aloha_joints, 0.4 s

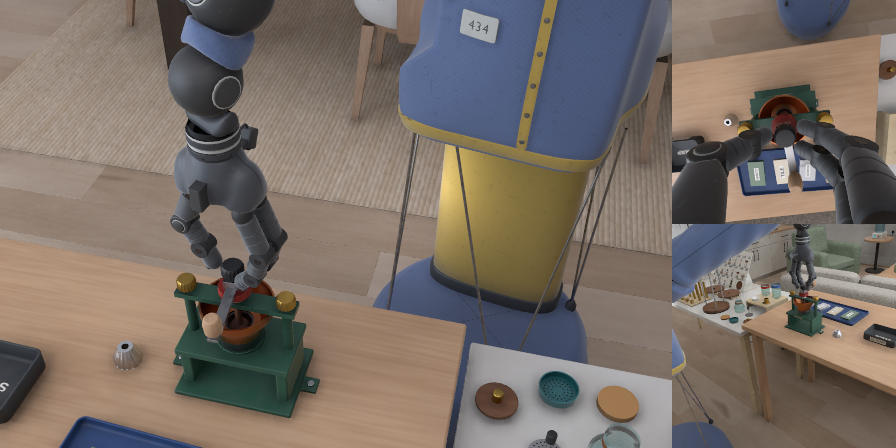R joints 125 35 -116 106 -78 26 69, 739 -190 223, 0 0 -100, 2 100 0, 30, tips 0 -27 177, 15 26 178, -15 26 178. Torso joints 526. Camera 1332 227 925, -68 -31 -67, -41 91 0
[2.189, 0.609, -2.017, 1.854, -1.365, 0.455, 1.199, 0.20, 0.000, -0.027, 0.177, 0.015, 0.026, 0.178, -0.015, 0.026, 0.178, 0.526]

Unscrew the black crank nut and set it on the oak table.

[2.197, 0.608, -2.028, 1.861, -1.352, 0.459, 1.945, 0.20, 0.000, -0.027, 0.177, 0.015, 0.026, 0.178, -0.015, 0.026, 0.178, 0.526]
